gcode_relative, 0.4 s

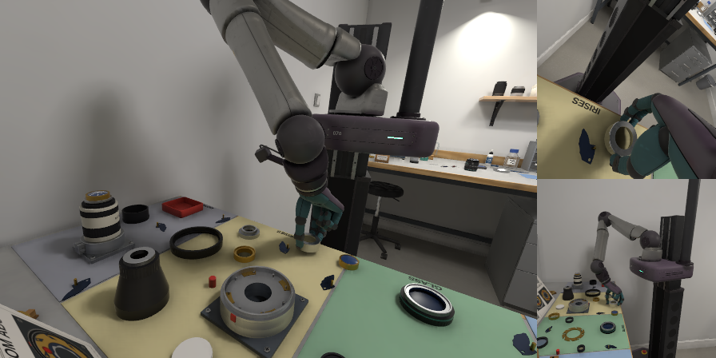R 250 -61 27, 9 -5 -99, -90 42 -10, 49, tips 15 14 124, 25 78 125, 6 78 126, -10 43 56, -22 42 51. Base. Camera 727 -28 281, -93 -26 -26, -28 96 6

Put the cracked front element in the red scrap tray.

G91 G1 X17.3 Y-46.9 Z73.5 A0.6 B0.8 C-29.0 S59.6
M100 (thumb) -0.2 -3.6 0.1
M100 (index) -0.9 4.1 0.0
M100 (middle) 0.0 4.6 0.2
M100 (ring) 0.2 -2.5 6.9
M100 (little) 0.4 -1.9 5.5
